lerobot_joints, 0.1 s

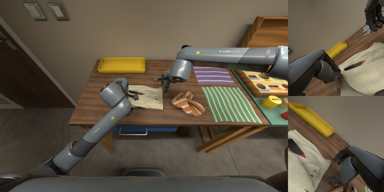R joints 84 67 -87 108 -123 58 -107, 561 -119 948, 1 0 -100, 100 0 1, 50, tips 17 14 124, 27 80 125, 6 80 125, -16 80 121. L joints 9 24 -37 125 -12 -79 48, 533 104 939, 27 0 -96, -96 -1 -27, 0, tips 16 -37 124, 24 -50 125, 6 -48 125, -13 -48 121. Torso joints 668. Base. Head 0 52. Camera 125 0 1416, 62 0 -79, 0 -100 0
{"right_j1.pos": 83.5, "right_j2.pos": 66.7, "right_j3.pos": -87.3, "right_j4.pos": 108.4, "right_j5.pos": -122.5, "right_j6.pos": 58.1, "right_j7.pos": -107.3, "right_grip.pos": 52, "right_thumb_x.pos": 17.2, "right_thumb_y.pos": 13.9, "right_thumb_z.pos": 123.8, "right_index_x.pos": 26.6, "right_index_y.pos": 80.3, "right_index_z.pos": 124.8, "right_middle_x.pos": 5.6, "right_middle_y.pos": 79.6, "right_middle_z.pos": 124.7, "right_ring_x.pos": -15.6, "right_ring_y.pos": 80.5, "right_ring_z.pos": 121.2, "left_j1.pos": 9.4, "left_j2.pos": 24.4, "left_j3.pos": -37.4, "left_j4.pos": 124.8, "left_j5.pos": -12.3, "left_j6.pos": -78.8, "left_j7.pos": 47.6, "left_grip.pos": 0, "left_thumb_x.pos": 16.2, "left_thumb_y.pos": -37.4, "left_thumb_z.pos": 124.2, "left_index_x.pos": 23.7, "left_index_y.pos": -50.2, "left_index_z.pos": 124.8, "left_middle_x.pos": 5.6, "left_middle_y.pos": -47.7, "left_middle_z.pos": 125.2, "left_ring_x.pos": -12.6, "left_ring_y.pos": -47.6, "left_ring_z.pos": 121.3, "t1.pos": 667.7, "forward.pos": 0.0, "left.pos": 0.0, "turn_left.pos": 0.0, "pan.pos": 0.1, "tilt.pos": 52.0}

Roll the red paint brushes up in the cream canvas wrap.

{"right_j1.pos": 83.5, "right_j2.pos": 66.7, "right_j3.pos": -87.3, "right_j4.pos": 108.4, "right_j5.pos": -122.6, "right_j6.pos": 58.1, "right_j7.pos": -107.3, "right_grip.pos": 51, "right_thumb_x.pos": 17.2, "right_thumb_y.pos": 13.9, "right_thumb_z.pos": 123.8, "right_index_x.pos": 26.5, "right_index_y.pos": 80.2, "right_index_z.pos": 124.8, "right_middle_x.pos": 5.6, "right_middle_y.pos": 79.7, "right_middle_z.pos": 124.6, "right_ring_x.pos": -15.9, "right_ring_y.pos": 80.2, "right_ring_z.pos": 121.2, "left_j1.pos": 7.2, "left_j2.pos": 24.9, "left_j3.pos": -38.7, "left_j4.pos": 127.2, "left_j5.pos": -15.3, "left_j6.pos": -78.3, "left_j7.pos": 48.5, "left_grip.pos": 0, "left_thumb_x.pos": 20.8, "left_thumb_y.pos": -69.2, "left_thumb_z.pos": 110.3, "left_index_x.pos": 21.8, "left_index_y.pos": -32.1, "left_index_z.pos": 117.0, "left_middle_x.pos": 5.6, "left_middle_y.pos": -38.6, "left_middle_z.pos": 120.2, "left_ring_x.pos": -13.1, "left_ring_y.pos": -48.3, "left_ring_z.pos": 121.1, "t1.pos": 667.7, "forward.pos": 0.0, "left.pos": 0.0, "turn_left.pos": 0.0, "pan.pos": 0.2, "tilt.pos": 51.9}
